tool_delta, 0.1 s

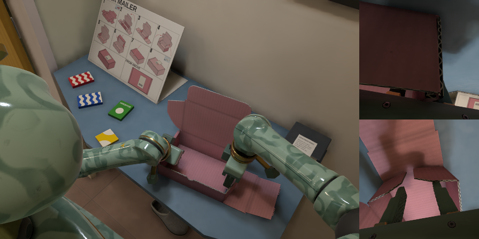R 170 695 416, -6 100 4, -49 1 -87, 45. L -1 738 534, 26 79 55, -87 -5 49, 30. Base. Camera 761, 2 74 67, 100 -3 0

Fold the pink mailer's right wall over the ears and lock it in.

R500499500500500500500 L503501507499498500500 B500500500
